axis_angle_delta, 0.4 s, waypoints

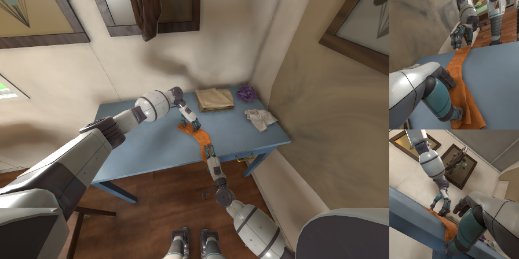R 467 -79 819, 82 17 -54, 53 11 84, 86, tips 21 4 153, 30 111 155, 5 111 154. L 684 35 823, -1 -1 -100, 52 85 -1, 62, tips 21 -17 153, 30 -99 155, 6 -99 155. Base. Head 0 52. Camera 100 0 1542, 62 0 -79, 0 -100 0

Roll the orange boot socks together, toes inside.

right position: -0.2 0.0 1.6; rotation: 0.67 -0.74 -0.04 0.4; gripper: 8.6; thumb: 0.0 0.0 0.0; index: 0.0 0.0 0.0; middle: 0.0 0.0 0.0
left position: 0.0 0.0 -0.3; rotation: 0.50 0.86 -0.08 0.5; gripper: 6.3; thumb: 0.0 0.1 0.1; index: 0.0 0.0 0.0; middle: 0.0 -0.1 0.0
base: 0.0 0.0 0.0
head: 0.1 0.0
